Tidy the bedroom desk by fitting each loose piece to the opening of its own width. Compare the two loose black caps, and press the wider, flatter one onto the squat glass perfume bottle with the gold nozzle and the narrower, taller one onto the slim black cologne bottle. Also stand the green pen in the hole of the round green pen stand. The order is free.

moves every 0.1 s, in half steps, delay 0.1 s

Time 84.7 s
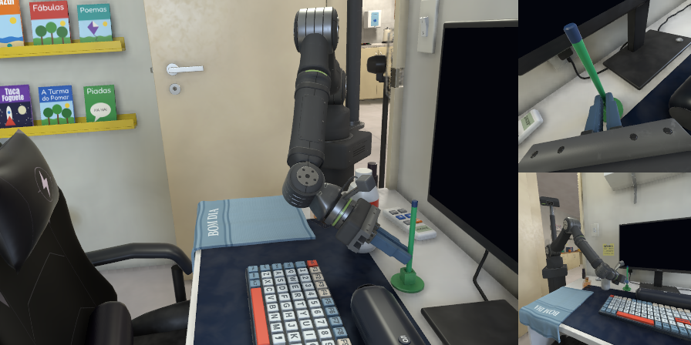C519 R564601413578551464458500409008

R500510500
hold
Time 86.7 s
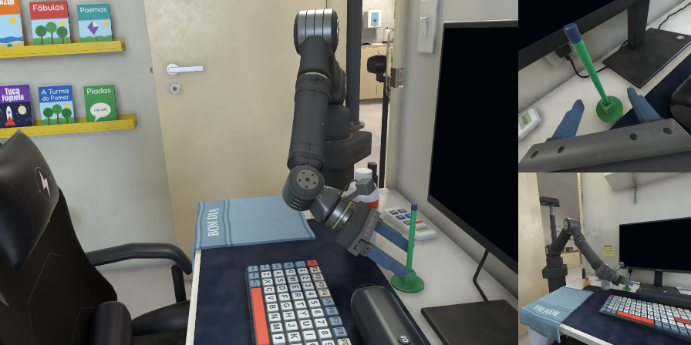C519 R564602413578551464458500409080

hold
R491492502
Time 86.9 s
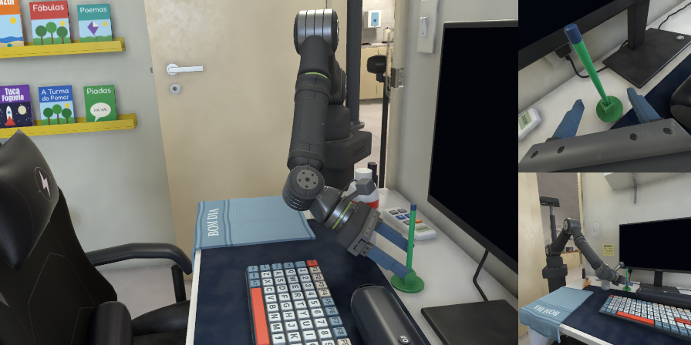C519 R564602413578551464458500409080

R478478506500498500500
R466458504
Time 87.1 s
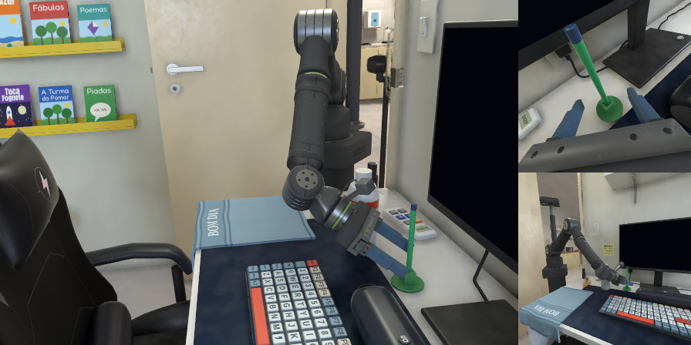C519 R563601413578551464458500409080

R455440500502498499500
R454428506
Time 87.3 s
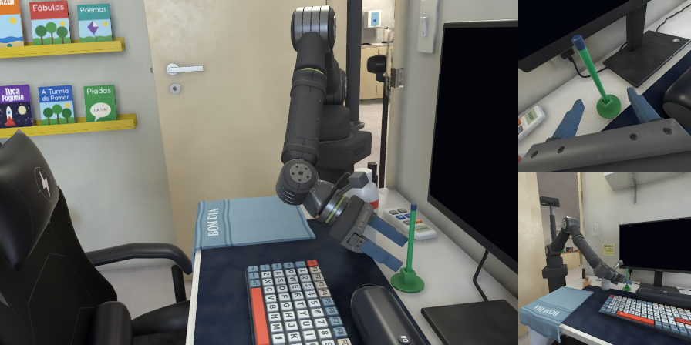C519 R560597414579551464459500409080

R461426519500502500500
R465424530
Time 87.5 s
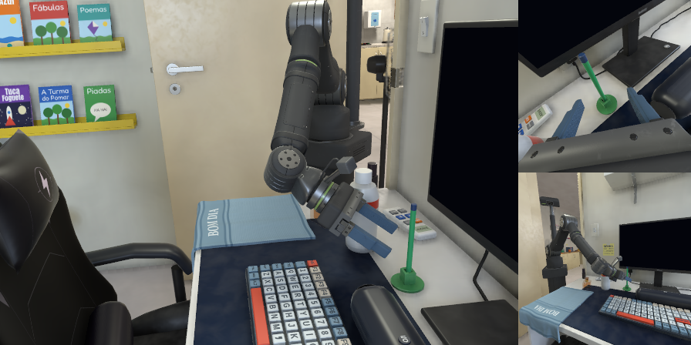C519 R555590414579550465459501409080

R465424536
R470436529
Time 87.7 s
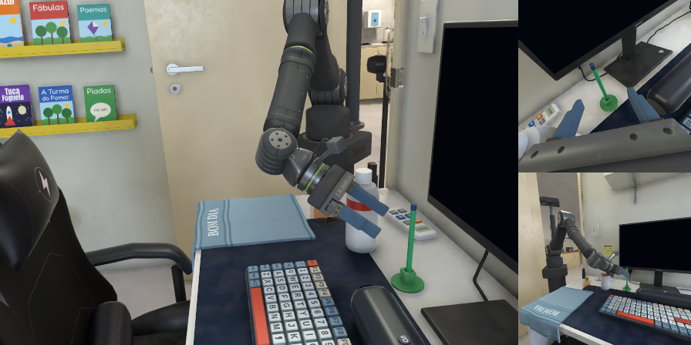C519 R551581417578550464458500409080

R478452517
R485472508
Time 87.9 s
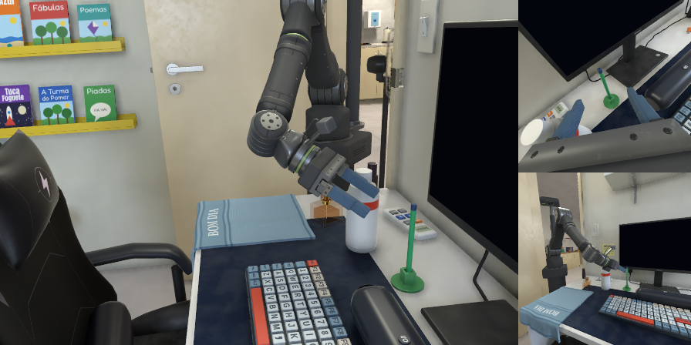C519 R547574421578550464458500409080

hold
hold
